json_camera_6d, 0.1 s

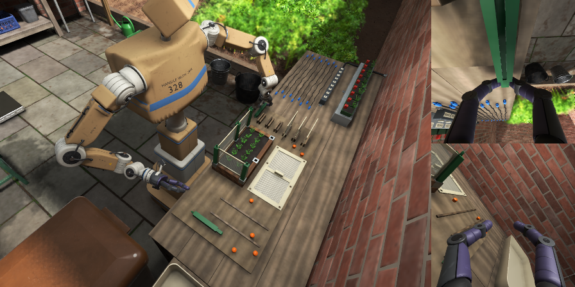R -131 188 908, 94 30 -18, -18 -2 -98, 38, tips 0 -28 146, 0 27 147. L 360 -282 1562, 24 22 95, -82 -48 32, 8, tips 0 16 145, 0 -9 145. Base. Camera 1073, 4 -61 -79
{"right": {"position": [-0.131, 0.188, 0.908], "rotation": [0.301, -0.953, -0.034, -0.183, -0.023, -0.983], "gripper": 0.038, "thumb": [0.000, -0.028, 0.146], "index": [0.000, 0.027, 0.147]}, "left": {"position": [0.360, -0.282, 1.562], "rotation": [-0.521, 0.852, -0.060, -0.818, -0.478, 0.321], "gripper": 0.008, "thumb": [0.000, 0.016, 0.145], "index": [0.000, -0.009, 0.145]}, "base": [0.000, 0.000, 0.000]}

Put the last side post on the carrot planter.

{"right": {"position": [-0.131, 0.189, 0.908], "rotation": [0.301, -0.953, -0.034, -0.183, -0.023, -0.983], "gripper": 0.038, "thumb": [0.000, -0.028, 0.146], "index": [0.000, 0.027, 0.147]}, "left": {"position": [0.369, -0.292, 1.571], "rotation": [-0.520, 0.852, -0.059, -0.817, -0.477, 0.323], "gripper": 0.000, "thumb": [0.000, 0.003, 0.139], "index": [0.000, 0.008, 0.136]}, "base": [0.000, 0.000, 0.000]}
